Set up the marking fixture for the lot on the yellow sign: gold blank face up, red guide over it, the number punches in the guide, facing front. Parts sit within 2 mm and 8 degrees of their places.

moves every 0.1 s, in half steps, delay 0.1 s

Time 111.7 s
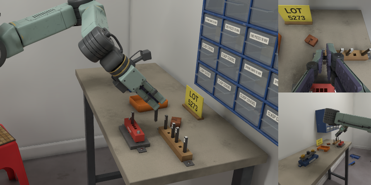C524 R510593458566572523533500406006e449540532

R495502502
hold
hold
R477500493
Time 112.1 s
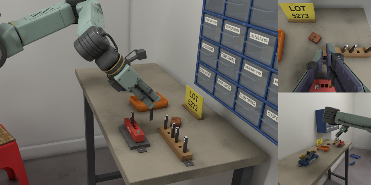C524 R509593459566572523533500406006e448539533

R455500489499500502500
R445500487
R453502488
R465506491
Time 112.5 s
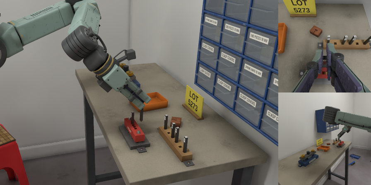C524 R499594457565572522533500406006e448539532

R477510493
R488514498
R496518500
R500522500
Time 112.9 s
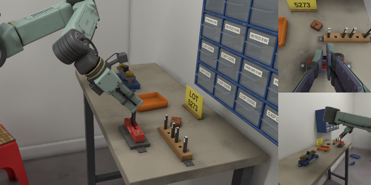C524 R496596456565573523533500406006e449539531

R500522500
R500514500
hold
hold
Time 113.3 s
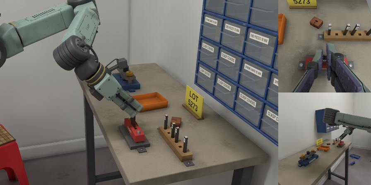C524 R496599456565573523533500406006e450541531

R500500500
R500500500500500500510
R500500500500500500506
hold
hold
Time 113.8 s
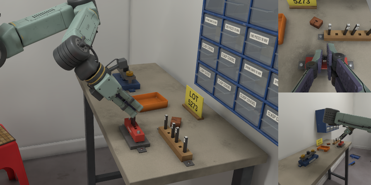C524 R496599456565573523533500406011e450541531

hold
hold
hold
R509480493
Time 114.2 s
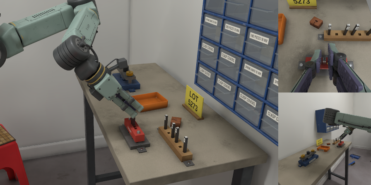C524 R496599456565573523533500406013e450541531

R522464483
R546468464501500498500
R568484447501500496500
R580496437
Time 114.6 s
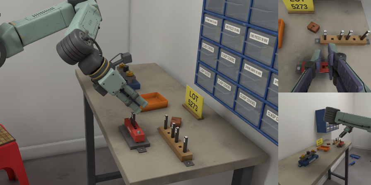C524 R501594452565572523533500406013e452539528

R583500436501500496500
R583500436
R580504437501500496500
R574510443
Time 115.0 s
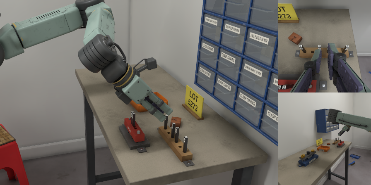C524 R520594438566571524534501406013e463541509

R559518454500502496500
R537526471
R515528489
R503520499
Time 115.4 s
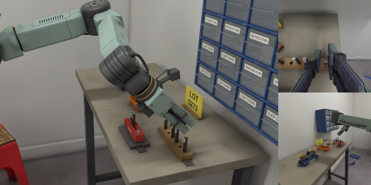C524 R530597430567570524534500406013e466543502

hold
hold
hold
R504512501
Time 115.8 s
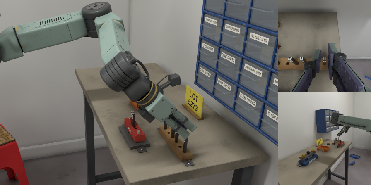C524 R530599429568569524533500406013e467545502

R506524502
R506528502
R502522501
hold
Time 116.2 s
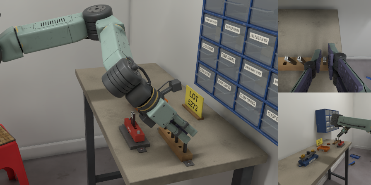C524 R531604430568569524533500406013e467547502

R500504500
hold
R500502500500500500487
hold
hold
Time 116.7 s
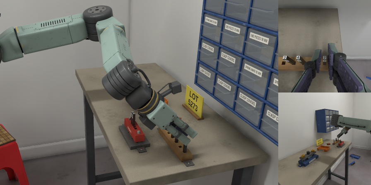C524 R531605430568569524533500406011e467548502

hold
hold
hold
hold
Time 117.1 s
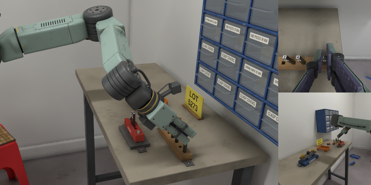C524 R531605430568569524533500406007e467548502

hold
R500478500
R498456499
R489444496
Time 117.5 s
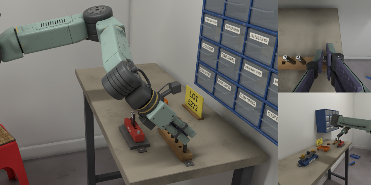C524 R531602430568569524533500406006e467545502

R477448498
R453466521
R436488550
R436498576
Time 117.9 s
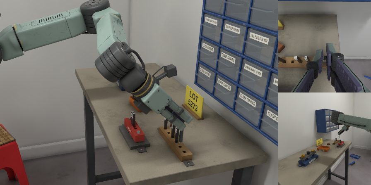C524 R524593432568569523533500406006e464541508

R446502589
R455502588
R463502580
R473502558
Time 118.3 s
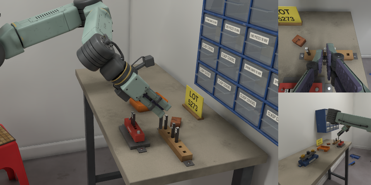C524 R514593447568569523533500405006e456540522

R483502538
R490502520
hold
R500500500
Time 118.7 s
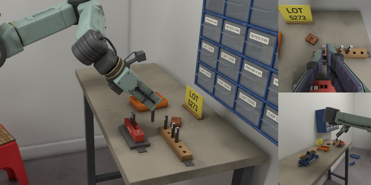C524 R510593456568569524533500406006e450539530

hold
R496500499
R478500496e499490497
R457500490
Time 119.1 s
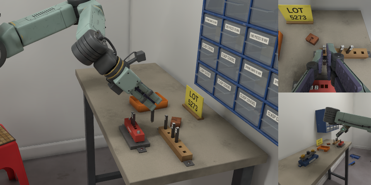C524 R509594456568569524533500406006e450539530

R449500487
R451502488501500503500
R464506493
R476510495
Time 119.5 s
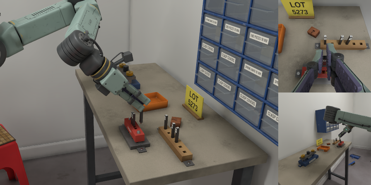C524 R499594454568570524533500406006e451537528

R486516497
R494518498
R500522500
R501522498
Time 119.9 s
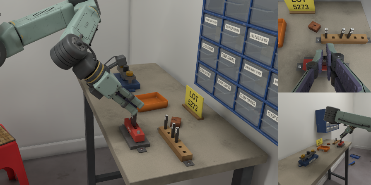C524 R497596453567570524533501406006e452538528

R500514500
R500504500
hold
hold
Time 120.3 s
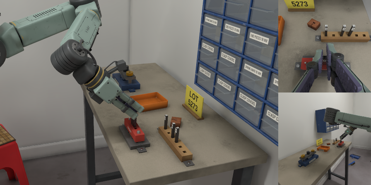C524 R497599453567570524533501406006e453540527

R500500500500500500510
R500500500500500500506
hold
hold
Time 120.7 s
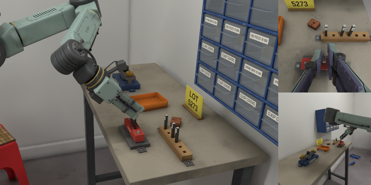C524 R497599453567570524533501406013e453540527

hold
hold
R507482498
R521466495
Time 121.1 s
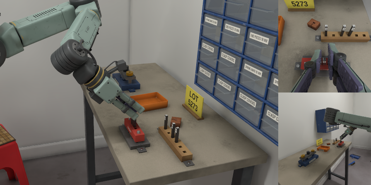C524 R497598453567570524533501406013e452539527

R549466491499500502500
R574482486
R590494483499500502500
R589504481497502501500
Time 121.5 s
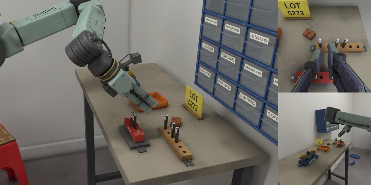C524 R509594451566571524533501406013e453538526

R575512484
R561520487
R535526492500500500500
R514526497
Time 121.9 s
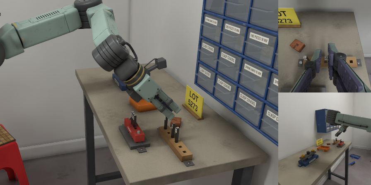C524 R524597448566572523533500406013e458542520

R502516501
hold
hold
hold
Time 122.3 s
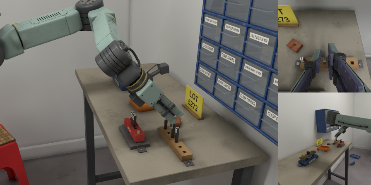C524 R524599448566572523533500406013e458543520

R504512501
R506524500
R506528500
R502520501
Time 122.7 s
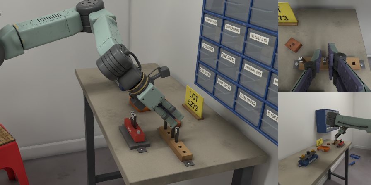C524 R525603448566572523533500406013e459545520

R500512500
hold
hold
R500500500500500500487
hold
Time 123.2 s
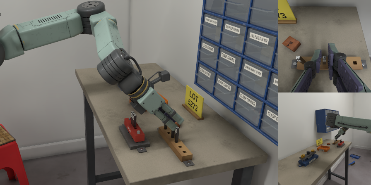C524 R525605448566572523533500406013e459546520

hold
hold
hold
hold
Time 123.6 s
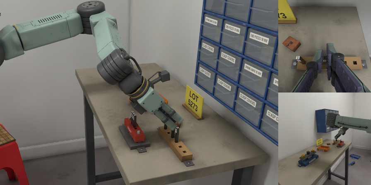C524 R525605448566571523533500406007e459546520

hold
hold
R500478500
R498456499
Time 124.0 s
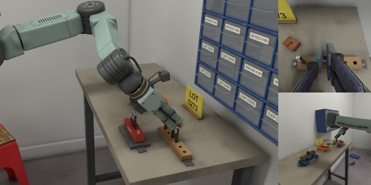C524 R525604448566572523533500406006e459546520

R488444498
R473448498
R452468514
R439488530
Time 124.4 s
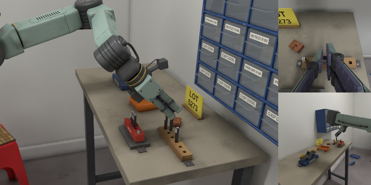C524 R521594448566571523533500405006e456540522

R446500535
R462502526
R482502512
hold
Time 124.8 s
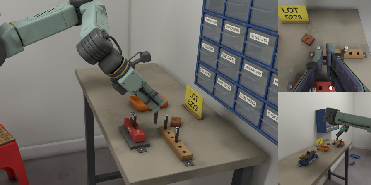C524 R512593454566571523533500405006e452540528

hold
R500500500
R496500499
R476500495e497488497
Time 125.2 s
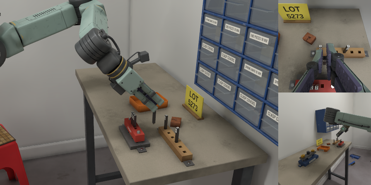C524 R511593454566572523533500406006e452539528

R455500489499500502500e498486495
R449500489e500492496
R453502488
R464506493
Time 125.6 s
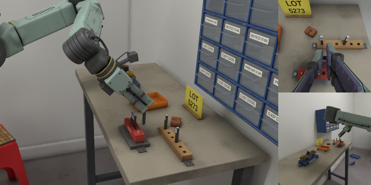C524 R501593452566572523533500406006e452538527

R475510492
R488514498
R496518499499500502500
R500522500
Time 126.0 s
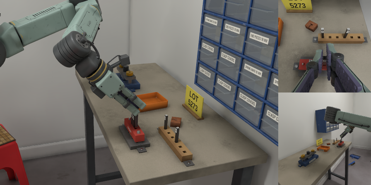C524 R498596451565572523533500406006e453538526

R500524500
hold
hold
R500500500
